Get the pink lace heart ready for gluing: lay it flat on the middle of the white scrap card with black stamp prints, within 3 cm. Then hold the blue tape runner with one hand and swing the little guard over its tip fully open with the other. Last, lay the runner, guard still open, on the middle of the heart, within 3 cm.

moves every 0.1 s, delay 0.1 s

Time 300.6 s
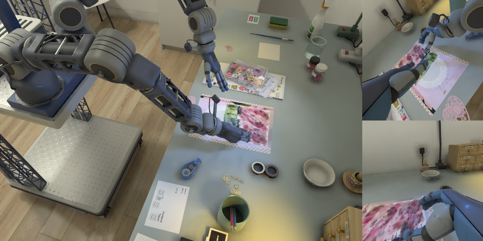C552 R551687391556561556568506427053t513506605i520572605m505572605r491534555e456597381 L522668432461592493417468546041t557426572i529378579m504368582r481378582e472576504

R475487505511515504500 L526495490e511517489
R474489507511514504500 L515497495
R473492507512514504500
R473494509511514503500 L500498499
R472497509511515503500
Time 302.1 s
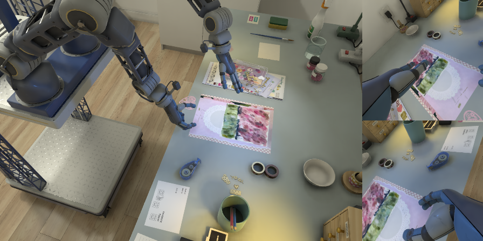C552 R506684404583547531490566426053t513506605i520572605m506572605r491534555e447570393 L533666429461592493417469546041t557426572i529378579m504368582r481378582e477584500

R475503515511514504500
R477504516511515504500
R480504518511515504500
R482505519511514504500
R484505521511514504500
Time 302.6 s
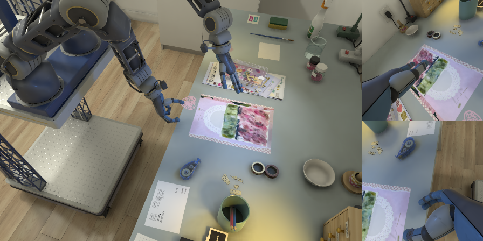C552 R495686413586548518467578447053t513506605i520572605m506572605r491534555e447569395 L533666429461592493417469546041t557426572i529378579m504368582r481378582e477584500

R486506523512515503500
R489506524512515503500
R491506525511514504500
R494507527511514504500
R495508529511514504500
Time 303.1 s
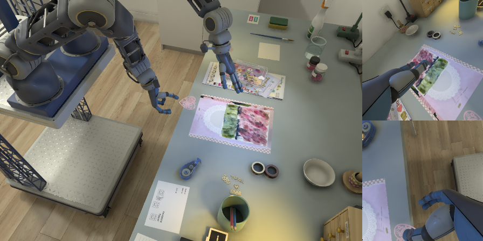C552 R489690425585552505450583475053t513506605i520572605m506572605r491534555e450572398 L533666429462592493417469546041t557426572i529378579m504368582r481378582e477584500

R497507528511514503500
R498507527511513503500
R498506523509511503500
R498504516506508502500
R499501509504505501500
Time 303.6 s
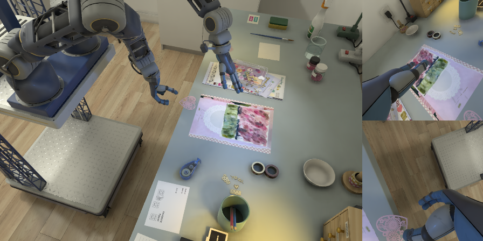C552 R488694438582557496443582501053t513506605i520572605m506572605r491534555e454578401 L533666429462592493417469546041t557426572i529378579m504368582r481378582e477584500

R499500504
hold
hold
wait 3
R499500499
R499500498
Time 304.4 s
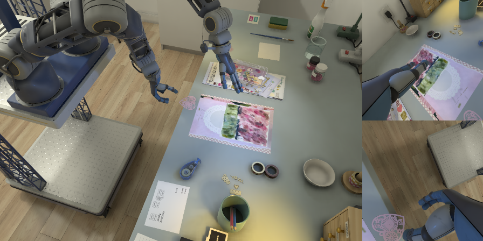C552 R488694439582557495443582504053t513506605i520572605m506572605r491534555e454578401 L533666429461592493417469546041t557426572i529378579m504368582r481378582e477584500

hold
hold
R500500500i500499500m500499500
R505504498t500510500i500488500m500488500
R510508496
R514510495t500510500i500490500m500492500
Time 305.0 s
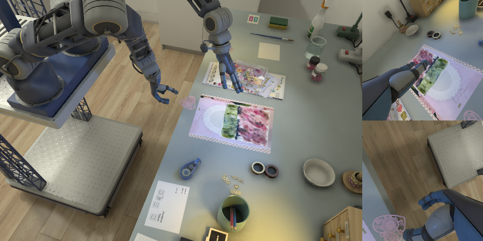C552 R490696438582557495443582504043t513510605i520566606m506566606r491534555e455580400 L533666429462592493417469546041t557426572i529378579m504368582r481378582e477584500

R515510495t500504500m500496500
R514508496t500504500i500498500
R512505497t500503499i500498499m500498499
R510503499t501512497i500494499m499494498r500500498
R508502500t500502500i501500500m500499500r500499500
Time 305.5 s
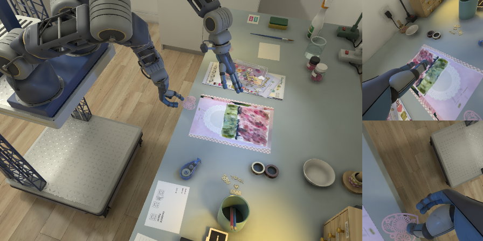C552 R497700436582557495443582504027t513519605i520558605m506559605r491534555e457584400 L533666429462592493417469546041t557426572i529378579m504368582r481378582e477584500

R505500500i500502501m500501501
Rt499496501r500500501
hold
hold
Rt500506500i500493500m500494500
Rt500506500
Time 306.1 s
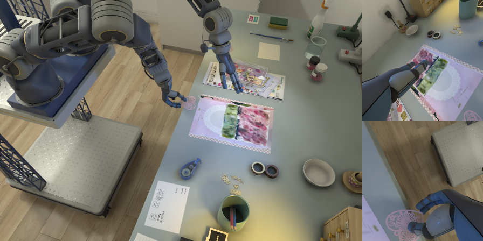C552 R499701436582557495443582504026t513520604i520559606m505559606r491534555e457584401 L533666429462592493417469546041t557426572i529378579m504368582r481378582e477584500

Ri500493500m500494500
Rt500505500i500493500m500494500
Rt500504500i500493500m500494500
Rt500504500i500493499m500494499
Rt500505500i500493499m500494499
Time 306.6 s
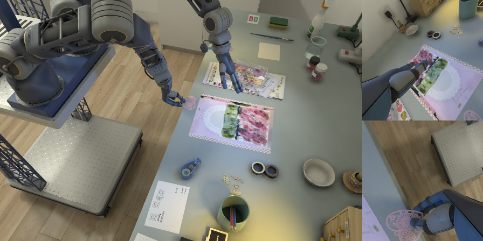C552 R499701436582557495443582504006t513529605i520546606m505548606r491534555e457584401 L533666429461592493417469546041t557426572i529378579m504368582r481378582e477584500

Rt500505500m500494500
Rt500505500
Rt500502499m500500499
Rt500506497i499497498m500499498r500500498
Ri499497499
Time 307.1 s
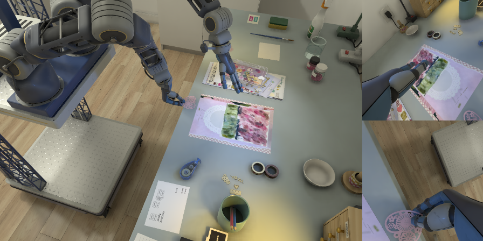C552 R499701436582557495443582504000t513532605i520542605m506544605r491534555e457584401 L533666429462592493417469546041t557426572i529378579m504368582r481378582e477584500

Rt501507498i499497499m500497499r500500497
Rt501506499
Rr500500498
Ri499497499r500500498
hold
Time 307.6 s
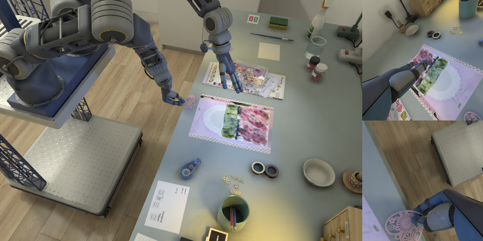C552 R499701436582557495443582504000t513533605i520542605m506543605r491534552e457584401 L533666429462592493417469546041t557426572i529378579m504368582r481378582e477584500

R499496500
R499490500r500501499
R500485499
R500483498
R503480494
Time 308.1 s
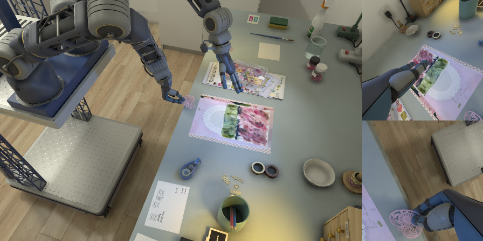C552 R499697435582557495443582504000t513533605i520542605m506543605r491535550e456581401 L533666429461592493417469546041t557426572i529378579m504368582r481378582e477584500

R507477487500499500500
R510474479500498500500
R510473473500498500500
R506477465500498500500
R500483457500498500500
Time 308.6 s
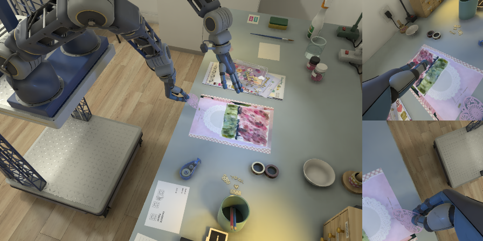C552 R504683423582558497442582502000t513533605i520542605m506543605r491535550e446569395 L533666429461592493417469546041t557426572i529378579m504368582r481378582e477584500

R493490452500498500500
R488495450500498500500
R485498449500498500500e481494470
R485498449499498499500e480496470
R484499448499498500500e479497472
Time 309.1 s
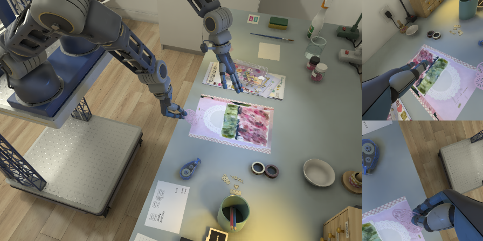C552 R499680397582557500443582500000t513533605i520542605m506543605r491535550e436564379 L533666429462592493417469546041t557426572i529378579m504368582r481378582e477584500

R484499449500497500500
R485499449
R485499449500498500500
R485499449500498500500
R485498448500497500500
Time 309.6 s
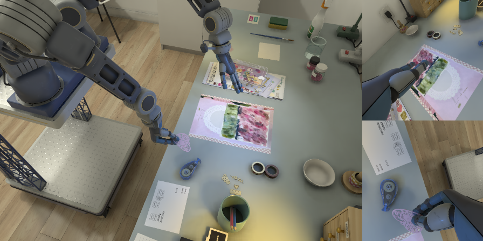C552 R491680369582558503443582498000t513533605i520542605m506543605r491535550e422566362 L533666429461592493417469546041t557426572i529378579m504368582r481378582e477584500

R485498449
R485499449500498499500
R486501450500497499500
R486504452500497500500
R487507455499498500500
